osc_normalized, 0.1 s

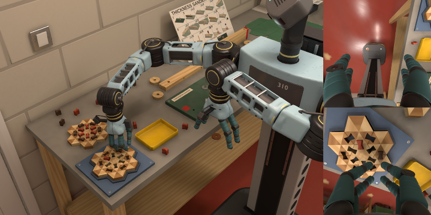R 488 -368 79, -7 8 -99, -87 -49 2, 16, tips 19 -16 131, 19 16 131, -19 15 131, -19 -15 131. L 345 -51 245, 0 0 -100, 0 -100 0, 112, tips 19 66 131, 19 -66 131, -19 -66 131, -19 66 131. Base. Camera 1040 441 1001, -54 -58 -61, -71 70 -3

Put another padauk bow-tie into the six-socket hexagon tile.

[-0.140, 0.026, 0.008, 0.070, 0.030, -0.023, 0.71, 0.000, 0.000, 0.000, 0.000, 0.000, 0.000, 0.000, 0.000, 0.000, 0.000, 0.000, 0.000, 0.000, 0.000, 0.000, 0.000, 0.000, 0.000, -1.00, 0.000, 0.000, 0.000, 0.000, 0.000, 0.000, 0.000, 0.000, 0.000, 0.000, 0.000, 0.000, 0.000, 0.000, 0.000]
